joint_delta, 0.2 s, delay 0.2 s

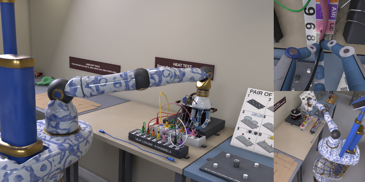R joints 62 77 66 33 -67 93 7, 478 -479 91, -10 -1 -99, 77 -63 -7, 2, tips 0 -6 146, 12 5 148, -7 4 146. Torso joints 561. Base. Camera -832 -868 590, 84 48 -24, 50 -87 4

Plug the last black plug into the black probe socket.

R569507547602495436536498t500494502i489499494m499500502 B500500500
